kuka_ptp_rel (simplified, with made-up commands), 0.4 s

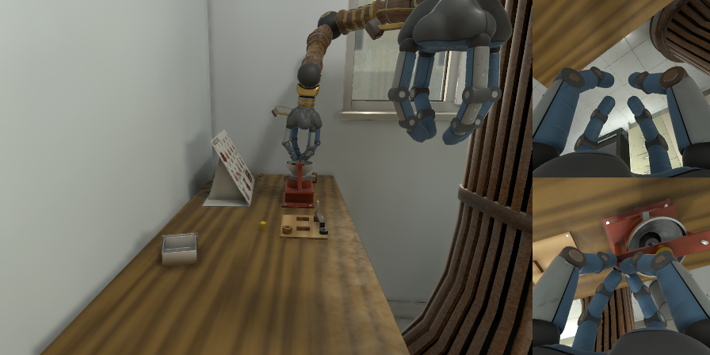R joints 65 92 -126 131 60 -67 -127, 470 -338 190, 6 -11 -99, -94 -35 -2, 26, tips 0 -23 178, 12 0 172, 0 23 178, -12 0 172. L joints -87 -62 97 140 76 -115 132, 413 417 367, 0 0 -100, 0 -100 0, 36, tips 0 28 179, 27 0 179, 0 -27 179, -27 0 179. Torso joints 526. Base. Camera 703 892 420, -9 -97 -24, -100 9 0

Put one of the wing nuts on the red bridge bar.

R: PTP_REL {A1 -0.15, A2 -0.87, A3 -0.14, A4 -0.67, A5 -0.28, A6 -0.43, A7 1.68}
R: GRIP(11.3)
L: PTP_REL {A1 -0.11, A2 -0.02, A3 0.03, A4 -0.08, A5 0.02, A6 -0.01, A7 0.03}
L: GRIP(35.3)
